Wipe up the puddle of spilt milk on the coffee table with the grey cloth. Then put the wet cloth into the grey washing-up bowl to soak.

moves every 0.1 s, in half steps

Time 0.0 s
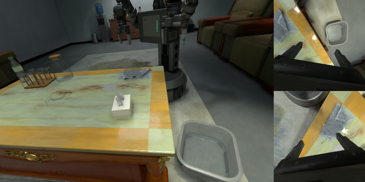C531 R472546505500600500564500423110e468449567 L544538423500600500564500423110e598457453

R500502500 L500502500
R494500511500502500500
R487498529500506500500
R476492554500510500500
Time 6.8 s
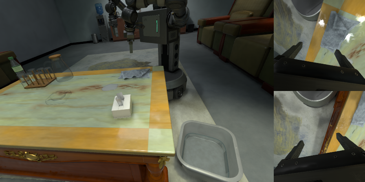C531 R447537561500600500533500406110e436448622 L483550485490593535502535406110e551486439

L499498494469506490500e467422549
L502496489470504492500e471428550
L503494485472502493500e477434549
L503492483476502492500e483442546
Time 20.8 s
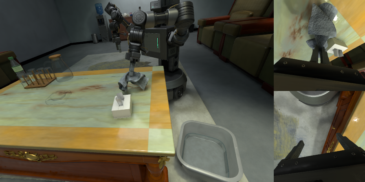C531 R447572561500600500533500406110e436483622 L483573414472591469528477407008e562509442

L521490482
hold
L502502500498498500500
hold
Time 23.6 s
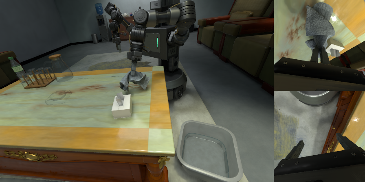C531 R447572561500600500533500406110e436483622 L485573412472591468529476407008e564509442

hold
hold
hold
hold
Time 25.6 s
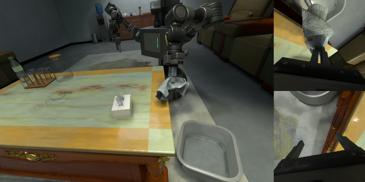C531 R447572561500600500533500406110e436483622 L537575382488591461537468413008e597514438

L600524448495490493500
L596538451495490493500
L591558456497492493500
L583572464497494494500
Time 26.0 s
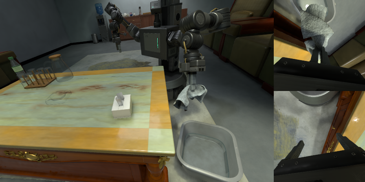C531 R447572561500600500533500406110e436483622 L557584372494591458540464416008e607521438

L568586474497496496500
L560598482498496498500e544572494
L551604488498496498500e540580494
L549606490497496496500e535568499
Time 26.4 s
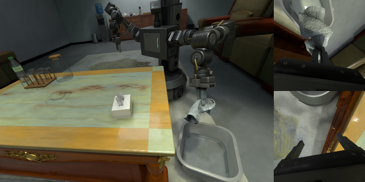C531 R447572561500600500533500406110e436483622 L569604368497590457542462417008e616536437

L545604491e529564501
L543604492498498498500e525560501
L546608493500496498500
L543606492498496498500
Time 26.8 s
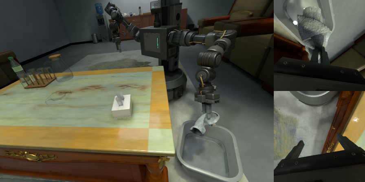C531 R447572561500600500533500406110e436483622 L578626367500590457543461418008e621548437

L539606492498498498500
L533610493498498498500
Re505496505 L526612495e489538494
L520614496e478544492
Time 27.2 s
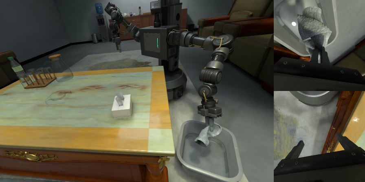C531 R447572561500600500533500406110e436483622 L585649365502590456543460419008e620555436

L516614499
L508616498
L502616500
L498614500
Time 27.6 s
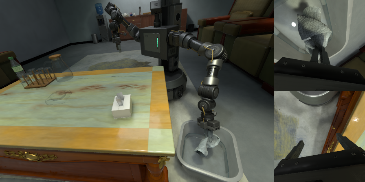C531 R447572561500600500533500406110e436483622 L587673365501590456543460419008e611566434

L498608500
L498602500
L498584500
L498568500
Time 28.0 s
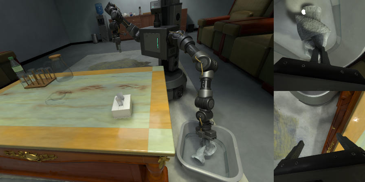C531 R447572561500600500533500406110e436483622 L587692365501590456543460419008e600581434

L500554500
L500548500
L498528498
hold
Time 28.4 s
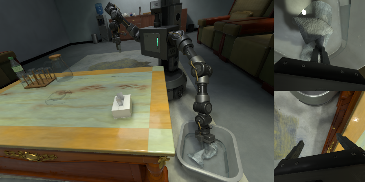C531 R447572561500600500533500406110e436483622 L587700365501590456543460419008e595591437

hold
hold
hold
hold
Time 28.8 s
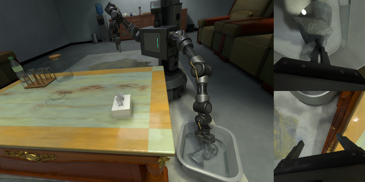C531 R447572561500600500533500406110e436483622 L587700365501590456543460419008e595591437

L501502496
hold
hold
hold
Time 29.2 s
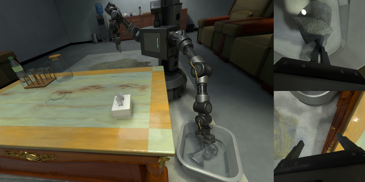C531 R447572561500600500533500406110e436483622 L587700365501590456543460419008e595591437

hold
hold
L500502498500500498540
L500502498500500498540
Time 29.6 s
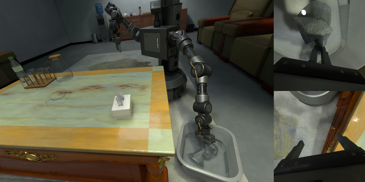C531 R447572561500600500533500406110e436483622 L587699365502590456543460419020e594591437

L500502498500500500537
hold
hold
hold
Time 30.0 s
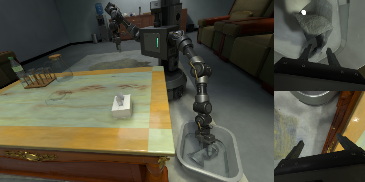C531 R447572561500600500533500406110e436483622 L587699365501590456543460419050e594591437

L500496500500500500506
L498478502
L499454506500500500512
L500428510
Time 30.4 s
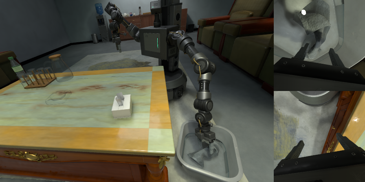C531 R447572561500600500533500406110e436483622 L587693366501590456543460419068e598585435

L501412514500500500513
L499402515
L499400516500500500513e566420503
L499400515e563430510
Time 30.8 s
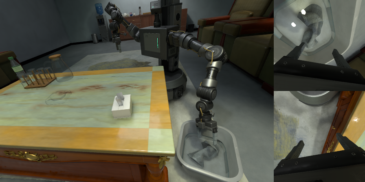C531 R447572561500600500533500406110e436483622 L587672369501589455543459419094e612568435

L501402514502500500511e558442515
L501406514
L498418513500500500505
L500442508
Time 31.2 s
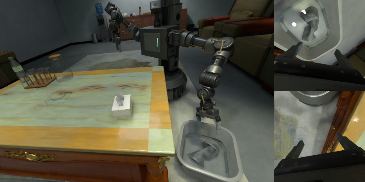C531 R447572561500600500533500406110e436482622 L587653372501590455543459419110e623559438

L499464504
L500486502
hold
hold
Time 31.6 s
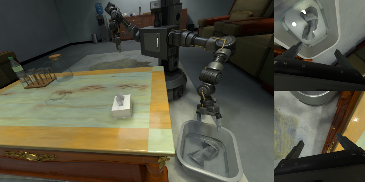C531 R447572561500600500533500406110e436482622 L587650372501590456543459419110e626558439

L500502500
hold
hold
hold
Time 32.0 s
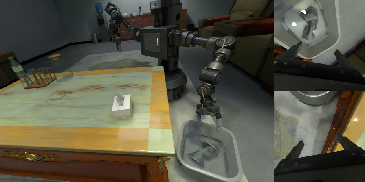C531 R447572561500600500533500406110e436482622 L587650373501590456543459419110e626558439

hold
hold
hold
hold
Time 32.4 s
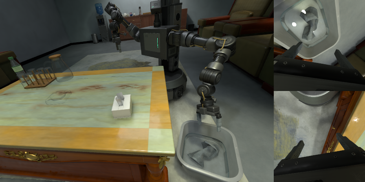C531 R447572561500600500533500406110e436482622 L587650373501590456543459419110e626558439

hold
hold
hold
hold
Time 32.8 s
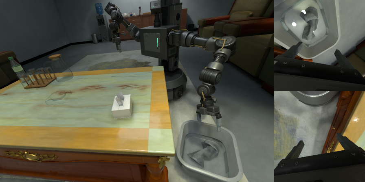C531 R447572561500600500533500406110e436482622 L587650373501590456543459419110e626558439

done
